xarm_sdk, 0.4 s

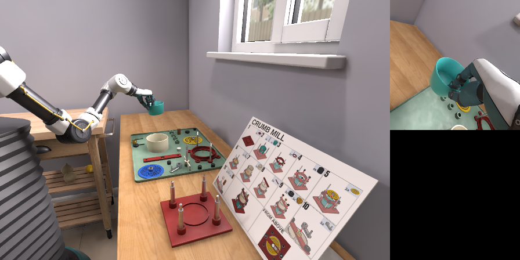R 598 -402 193, 28 -19 -94, 78 -53 34, 0, tips 13 38 125, 23 49 125, 6 55 125, -9 40 58, -21 40 53. Base. Camera -448 -888 490, 91 20 -36, 21 -98 1
arm.set_servo_cartesian([597.5, -402.1, 192.8, 160.2, -0.1, 56.1])
arm.set_gripper_position(0)
arm.move_thumb(13.4, 38.0, 124.8)
arm.move_index(23.3, 49.0, 125.2)
arm.move_middle(6.5, 54.6, 124.9)
arm.move_ring(-9.3, 39.9, 58.3)
arm.move_little(-20.9, 39.8, 52.9)
base.move(0.0, 0.0, 0.0)

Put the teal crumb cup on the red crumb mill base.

arm.set_servo_cartesian([597.8, -401.8, 192.4, 160.2, -0.1, 56.0])
arm.move_thumb(18.9, 58.9, 116.9)
arm.move_index(22.3, 45.0, 123.2)
arm.move_middle(5.8, 47.3, 121.5)
arm.move_ring(-10.2, 41.8, 56.2)
arm.move_little(-21.1, 41.2, 50.8)
base.move(0.0, 0.0, -1.7)
